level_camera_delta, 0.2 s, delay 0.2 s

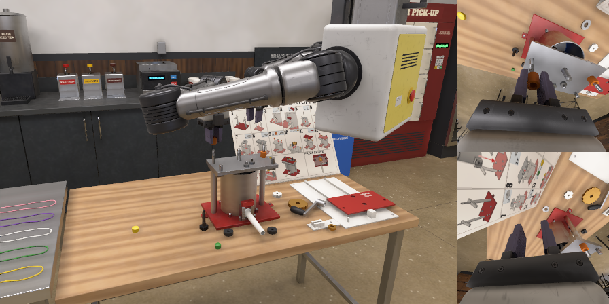R 111 340 1416, -1 100 1, 80 1 -60, 30. L -47 342 1128, 0 100 0, 87 0 49, 20. Base. Camera 631, 0 33 95, 100 -1 0

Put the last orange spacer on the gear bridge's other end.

R500500500 L500507498500500500490 B500500500
